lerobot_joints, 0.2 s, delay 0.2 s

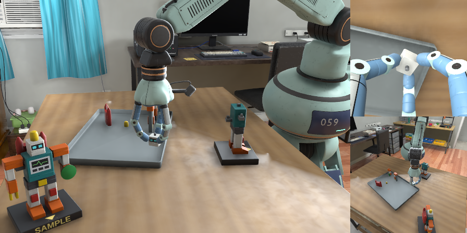R joints 67 56 63 9 58 -42, 236 -600 68, 0 0 -100, 87 -49 0, 26, tips 0 -21 146, 19 10 146, -17 11 146. Torso joints 269. Base. Camera 1053 -667 423, -93 14 -35, 14 99 1
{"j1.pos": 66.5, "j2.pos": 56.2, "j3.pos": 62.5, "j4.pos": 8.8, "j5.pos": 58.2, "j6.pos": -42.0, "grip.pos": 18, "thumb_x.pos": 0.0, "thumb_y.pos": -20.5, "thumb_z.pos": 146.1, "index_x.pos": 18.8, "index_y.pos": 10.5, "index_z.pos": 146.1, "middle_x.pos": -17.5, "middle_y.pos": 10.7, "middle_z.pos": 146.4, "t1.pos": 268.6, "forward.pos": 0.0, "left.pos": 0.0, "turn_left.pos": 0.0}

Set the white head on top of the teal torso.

{"j1.pos": 64.6, "j2.pos": 43.9, "j3.pos": 79.0, "j4.pos": 9.0, "j5.pos": 54.4, "j6.pos": -75.2, "grip.pos": 8, "thumb_x.pos": 0.0, "thumb_y.pos": -9.5, "thumb_z.pos": 141.1, "index_x.pos": 4.8, "index_y.pos": 3.5, "index_z.pos": 139.1, "middle_x.pos": -3.5, "middle_y.pos": 1.7, "middle_z.pos": 138.4, "t1.pos": 268.5, "forward.pos": 0.0, "left.pos": 0.1, "turn_left.pos": 0.0}
